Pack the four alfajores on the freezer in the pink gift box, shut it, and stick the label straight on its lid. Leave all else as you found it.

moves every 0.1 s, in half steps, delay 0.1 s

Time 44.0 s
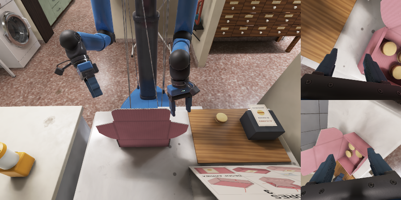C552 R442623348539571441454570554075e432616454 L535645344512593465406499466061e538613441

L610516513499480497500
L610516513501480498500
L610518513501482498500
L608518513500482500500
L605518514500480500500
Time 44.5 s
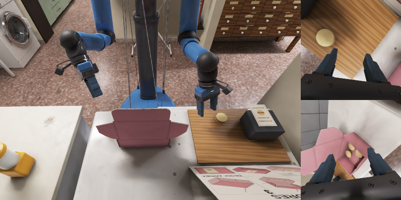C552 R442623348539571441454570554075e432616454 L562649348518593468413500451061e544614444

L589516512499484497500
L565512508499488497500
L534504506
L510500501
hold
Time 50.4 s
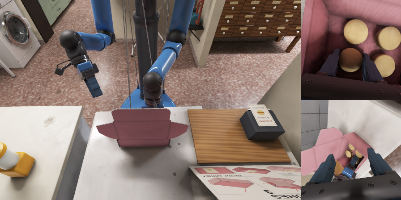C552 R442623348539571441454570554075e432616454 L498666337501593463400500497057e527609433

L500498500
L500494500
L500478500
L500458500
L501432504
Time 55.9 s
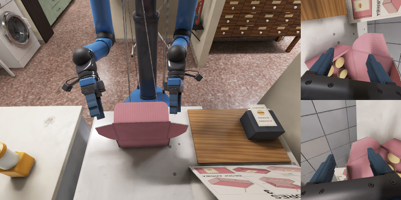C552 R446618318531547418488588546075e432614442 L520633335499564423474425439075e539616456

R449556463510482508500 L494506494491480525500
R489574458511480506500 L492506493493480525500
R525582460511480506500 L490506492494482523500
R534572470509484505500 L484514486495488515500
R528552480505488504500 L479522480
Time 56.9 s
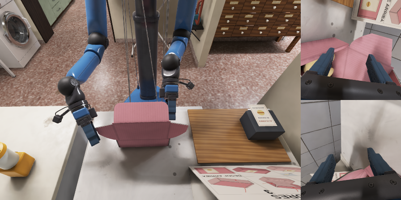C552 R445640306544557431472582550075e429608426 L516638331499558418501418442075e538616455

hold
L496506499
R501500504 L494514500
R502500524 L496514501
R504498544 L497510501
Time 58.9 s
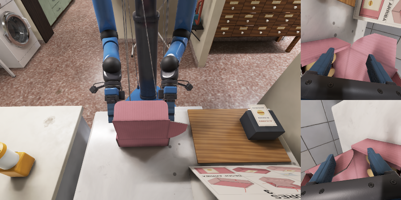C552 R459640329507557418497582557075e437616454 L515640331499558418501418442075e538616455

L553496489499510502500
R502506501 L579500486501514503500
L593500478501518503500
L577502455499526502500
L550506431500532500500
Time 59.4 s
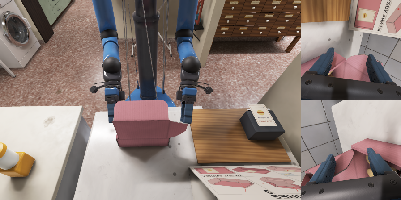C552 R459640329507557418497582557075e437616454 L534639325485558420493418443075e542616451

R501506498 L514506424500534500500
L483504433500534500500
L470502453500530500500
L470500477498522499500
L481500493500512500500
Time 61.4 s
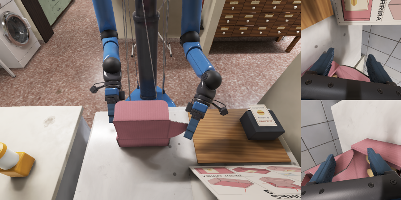C552 R459640329508557418497582557074e437616454 L530640316462557427477418447075e545613440

L478498550501486498500
L472498537501474498500
L466496530500468500500
L464494525500466500500
L462496518501466498500
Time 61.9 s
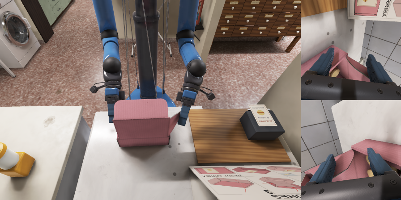C552 R459640329507557418497582557075e437616454 L524640328478558421488418443075e541616454

R500504500 L461496514499468497500
R500496500 L466498507499474497500
R498488499501498503500 L476498502499482496500
R484484492502492507500 L502492494501496492500
R465482484504486512500 L530486487505510487500
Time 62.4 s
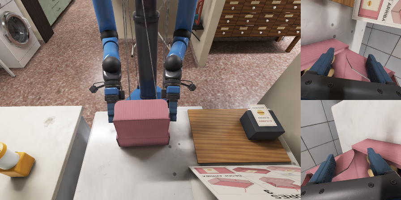C552 R459639328508558419495581558075e437616453 L516639330498558419499418442075e538616454

R452480474506480519500 L550480477507520481500
R447474464509476522500 L556474467510524478500
R466460446513480517500 L536460445512522483500
R493448430515484512500 L509448431515516488500
R514450437512492508500 L488450438515508493500
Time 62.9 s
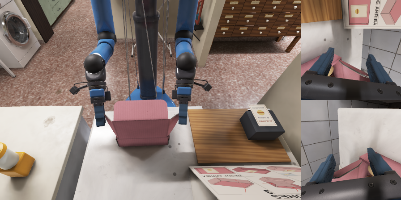C552 R449631318512566426472574561075e436612435 L527631320494565425476426438075e539612438

R524460462511498506500 L475460462512502496500
R539478497507502505500 L462476495506498496500
R551490524502504505500 L450490521501496496500
R555498526502500507500 L445498523502500494500
R551500512501492509500 L447500511501508490500
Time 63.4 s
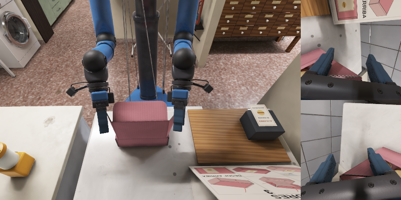C552 R458624314509572431467568566075e441609428 L518624315496571430472432432076e534609430

R540504512493486513500 L460504511495514485500
R526508522486484516500 L472510520485516482500
R520510533478484520500 L479510531479516480500
R518510538476482521500 L482510540478516479500
R518516540476484521500 L483516543476518477500
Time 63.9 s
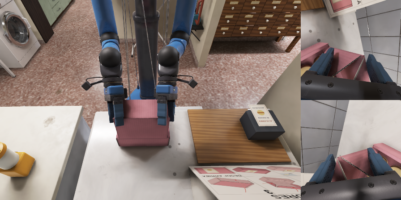C552 R466624318508565425451569554076e442612436 L510625319498565424456431442076e533611437

R516520539477484524500 L484520539476516477500
R512526538477486524500 L487526538476514477500
R508530537475490523500 L489530537476512477497
R506536536475492523500 L494536536476508477496
R501536532476492521500 L497536533476506479500
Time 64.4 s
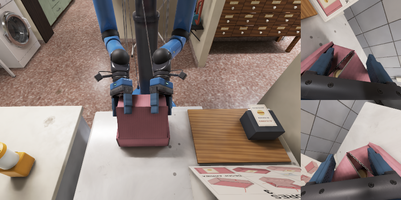C552 R468628330507546412432567530075e438617455 L506628331499546411434433466076e537616455

R488524521483492519500 L509526522484508479500
R477510511493494514500 L521512512491508482503
R476496507504500501500 L520504505
R482488509512504489500 L510502501499500497500
R481482512522508480500
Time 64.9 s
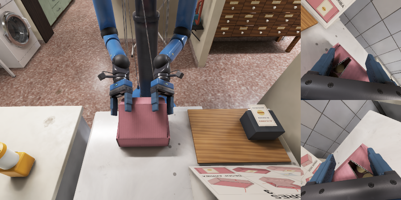C552 R465633335506537407423561519075e434617465 L508633336500534406423441478072e540617464

R477476517531512473500
R476474519531516471500
R479476518530516475500
R482480515526514480500
R488484511518510485500
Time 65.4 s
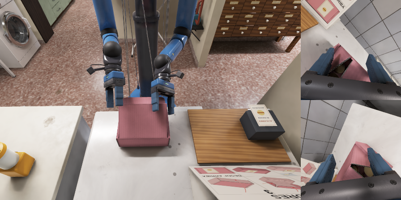C552 R459627340507560420443568546075e436617459 L509634336501534406423441478076e540617464

R494492504509506493500
hold
hold
hold
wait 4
R503498499511508493469
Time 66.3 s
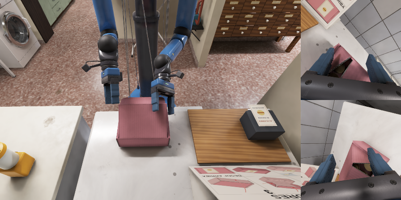C552 R457625341507564424448568552075e436617458 L509634336501534406423441478076e540617465

R507498498520516486500
R511498500529522483500
R511498500536528481500
R511496500539532480500
R513496500538534482500
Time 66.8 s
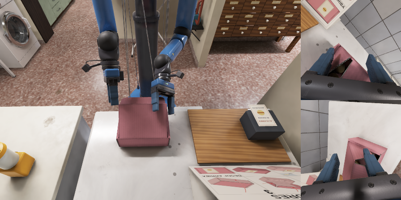C552 R460625340504580440470558576044e440614442 L509634336501534406423441478076e540617465

R519494500538536484500
R532494501534534487500
R560500498522520493500
R585506494
R591508494502502501500
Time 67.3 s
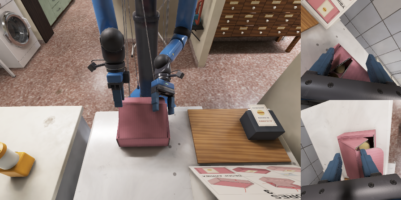C552 R468624340501593464497536593044e446608428 L509634336501534406423441478075e540617465

R581510499
R550518509
R518526521
R501528526 L506496500502498511500
R498526525 L514492496503496527500
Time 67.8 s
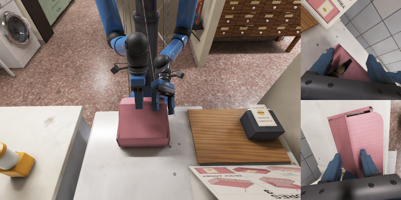C552 R485629343500593464498536593044e452608430 L509634336501535406423440477075e540617465

R499516515 L518496491506494542500
L519506490510492555500
L519510490514490558500
R501502498 L519510490515490558500
L519508490515490558500
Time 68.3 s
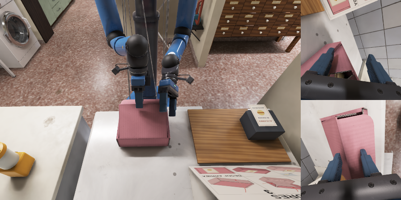C552 R484632346500593464498536593044e451609432 L513634334491539409454417468075e541617465

L518508491516488557500
L513512494515490548500
L506516494511492536500
L501520496506496519500
R500500500498500499500 L496520499
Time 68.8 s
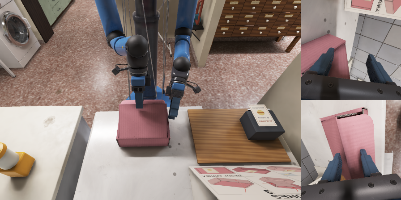C552 R484632345500593464498536593044e451609432 L517638332479544412502411455075e541617462

R499504496487500500500 L496514501500500500500
R500510494477500500500
R499518491464500500500
R500522489456500499500
R499524491453500500500
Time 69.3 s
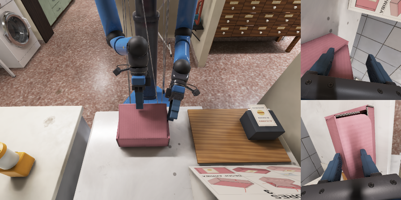C552 R485634344501586449498551586044e448612439 L517640332479543412504411455075e541617462

R498522493451500500500
R499526497458500500500
R499530504466500499500
R500528506487500500500
R500522506506500500500
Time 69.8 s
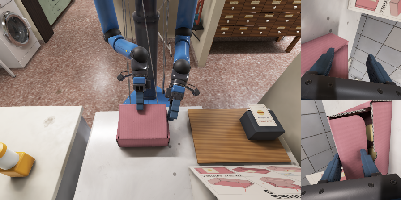C552 R484641344502559420499580559044e440617457 L517640332479543412504411455075e541617462

R501516504519500500500
R501514503523500500500
R500508500515500499500
R498504499506500500500
hold
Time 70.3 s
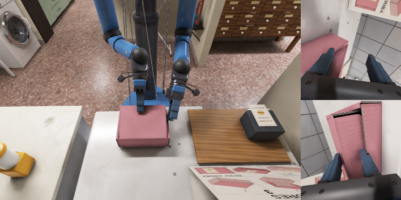C552 R485644345502569428499572569044e441616454 L517640332479543412504411455075e541617462

hold
R498502499508500501500
R499502502517500500500 L501502503
R499502504523500500500 L513486507
R499502508527500501500 L530468513
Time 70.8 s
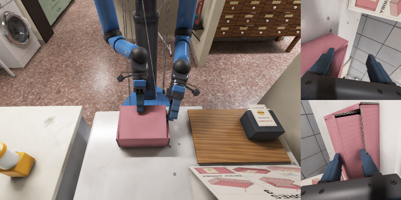C552 R484644346502575434498566575044e443616450 L517639332479544413503411455075e541617463

R499508510527500501500 L553452517
R500514511522500499500 L575452522503496497500
R500522511513500500500 L584470525507488492500
R501530509508500501500 L584488525511482487500
R500532506 L584498525514480486500
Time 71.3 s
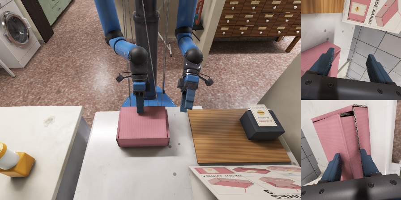C552 R484647348501586449498551586044e445614446 L535630338486548413502413451075e542617468

R499528504 L586502526512478485500
R499524502 L594508529510476484500
L598510530505478485500
R499484502 L599512531500480487500
R498454499 L599516531498484489500
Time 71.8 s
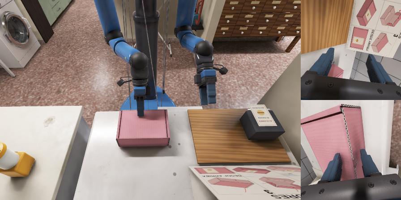C552 R484653349501587450498550587044e445615447 L557631345507556417502417444075e541617471

R485434488498494499500 L598520530494488492500
R468430476496484499500 L598522528491490495500
R449444463492476497500 L596522528489492496500
R435460450491470497500 L594524529489494496500
R428468445489468496500 L594526529489494496500
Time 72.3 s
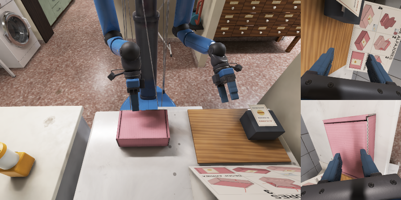C552 R476637343510585447487553583044e442614443 L587637355520548415502413451075e538617475

R431468448488468498500 L596524528489494496500
R444472459487474500500 L596524528489494496500
R459480471490482499500 L593522526489494496500
R480490484 L575518522491496497500
R494496494497498501500 L553514517494496498500
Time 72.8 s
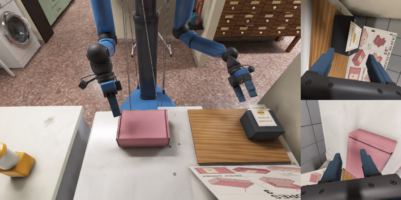C552 R461630331525579444469562573044e437613438 L612643363526538411501408461075e540617470

L528506510
R499500502500500500500
R499500502 L500498500500500500500
hold
L500500500
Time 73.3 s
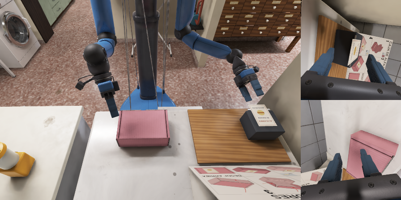C552 R461630331525579443469562572044e437613438 L617645365527536411501407462075e541617469

R502500501500500500460 L499502497500500500471
R500500500500500500460 L500502483
R500500500500500500460 L501502466500502500500
L499502461
L499502466
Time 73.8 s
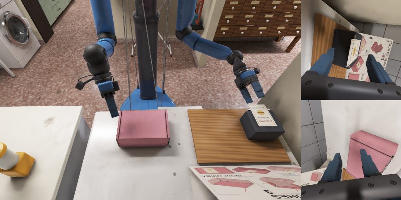C552 R461630331525579443469562572044e437613438 L617645361526536411501407462068e543617467

R500498500500500500466 L500500470
L499500478
L500498487
hold
hold
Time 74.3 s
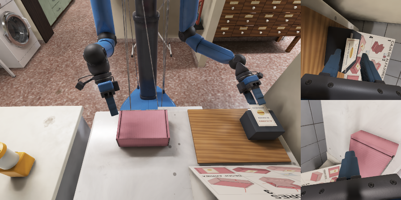C552 R461630331525579443469562572000e437613438 L617645354526536411501407462046e547617463

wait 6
L499498502
hold
hold
hold
L500500500500500500460
L500500500500500500460
L500500500500500500460
hold
hold
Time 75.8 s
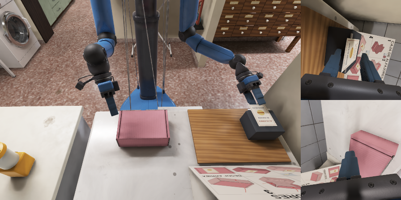C552 R461630331525579443469562572000e437613438 L617645354526537411501407462038e547617463

L500498500500500500469
hold
hold
L501490503
L501474504
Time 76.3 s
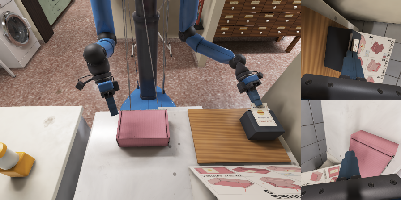C552 R461630331525579443469562572000e437613438 L617644354526537411501407462000e547617463

L500458506
L499446508
L499438508
L498430506
L478438501502502501500
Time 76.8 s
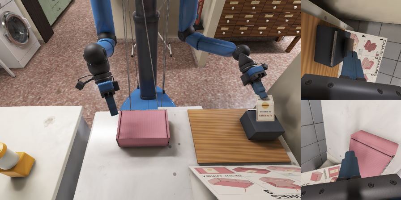C552 R461630331525579443469562572000e437613438 L617630356526537411501407462000e546617464

L446454496506502502500
L417478490509504503500
L399500486512506502500
L391512485514506503500
L391516485514506503500
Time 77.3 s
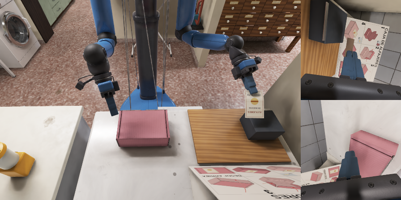C552 R461630331525579443469562572000e437613438 L595625353522546414501412453000e541617469

R499500497500494500500 L391516483511506504500
R496500494502486501500 L391516485511504504500
R493500491502476501500 L391512485509504503500
R489502488501468498500 L391508485506504502500
R488500485499464497500 L390508487
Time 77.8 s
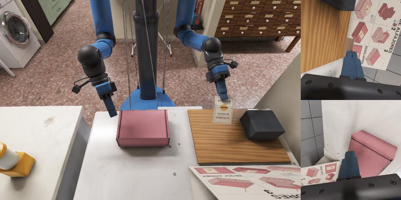C552 R460630329534579449457561566000e436611434 L565629348518554418502416445000e541617472

R486500486497464497500 L390506489
R486498486497464497500 L391502489497500501500
R488498487495464496500 L393498490494498500500
R489498488494468494500 L393496492491496497500
R491498490495474496500 L393494492490496499500
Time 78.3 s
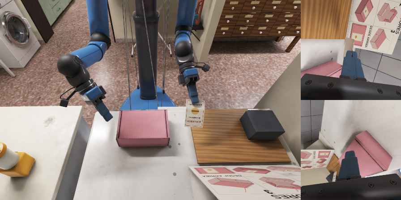C552 R456630325552576460441566546000e431608425 L535629344520550416501414449000e542617469

R494498494497484497500 L393494492490496499500
L393494492488496498500
L393494492488496498500
L393494492488496498500
L394500492490496499500
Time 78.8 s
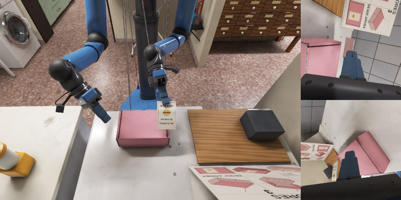C552 R455630324556574463438567541000e430606423 L505627342525540412501409459000e535616458

L394510494492498499500
L406518496
L425520497498500499500
L454516499
L481508500
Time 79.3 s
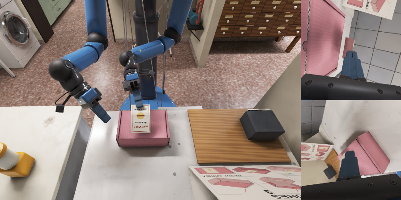C552 R455630324556574463438567541000e430606423 L483631340527536411501407463000e523613449

hold
hold
hold
R524512498 L500512500
R553524495 L501524498
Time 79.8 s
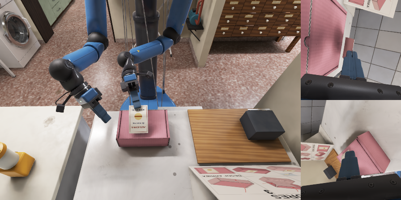C552 R457631324556574463438567541000e431606423 L482633340527536411501407463000e523613449

R580532494 L502528501
R594538493 L504528508
R595544495 L502528511
R584546496 L500528511
R554544498 L499526510
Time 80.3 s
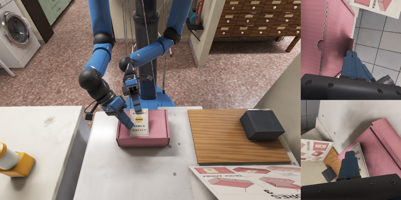C552 R479641323556574463438567541000e437607423 L483640341527536411501407463000e524614450

R523538500 L499526508
R506528500 L499514504
R500520500 L499504502
hold
R500506500499500502500
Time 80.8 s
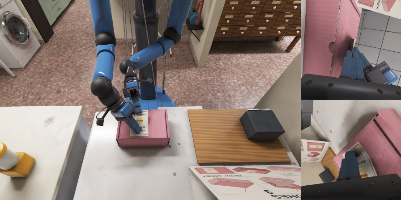C552 R484648323556574463439567541000e440607423 L483644342526536411501407463000e524614451

hold
hold
L499500502500500500514
hold
hold
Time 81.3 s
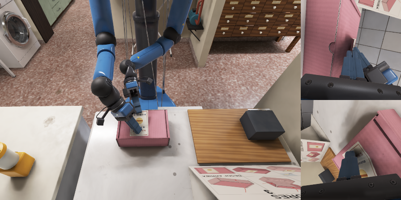C552 R484649323556574463438567541000e440607423 L483644343526536411501407463000e524614451

hold
hold
L500498500
L497496508
L494494523
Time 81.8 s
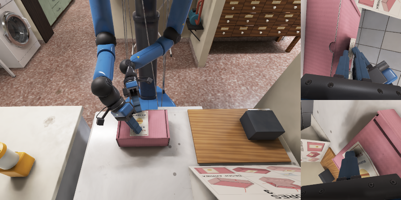C552 R484649323556574463438567541000e440607423 L482644344526536411501407463014e524614451

L498490535504502501500
L511482540508504501500
L537476534513506500500
L566472523520510503500
R500498506 L584468515524514504500
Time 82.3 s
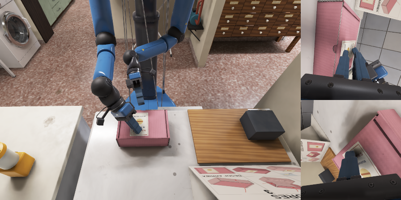C552 R484648323556574463438567541000e440607423 L487639353523543413500410456014e530616458

R498486516 L586464514524516504500
R499482532 L586464515522518504500
R500494549 L585462517522518504500
R499508546 L574466518520516503500
R500518525 L557474514514512503500
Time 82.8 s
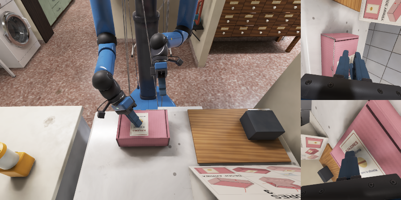C552 R484647331555574463438567541000e439611432 L513629358505564423495423436014e543617470

R501516504 L535486508510508501500
R499510497 L515494501
hold
hold
R499496504
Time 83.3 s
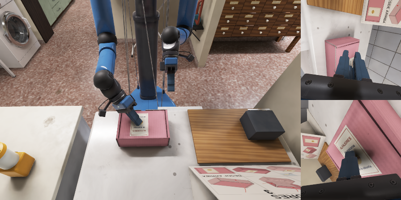C552 R484649332556574463438567541000e439611433 L517627359502567426493426433014e543617471

R499482515
R500480530
R500494549
R500510547
R500518523
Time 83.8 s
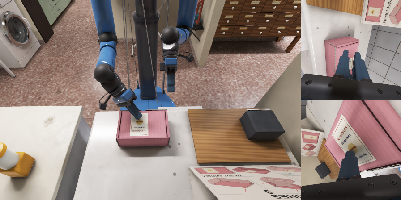C552 R484647340555575463438567541000e438613439 L517627359502567426493426433014e543617471

R501518504
hold
hold
hold
hold
R500480500500500500540 L501500498500500500540
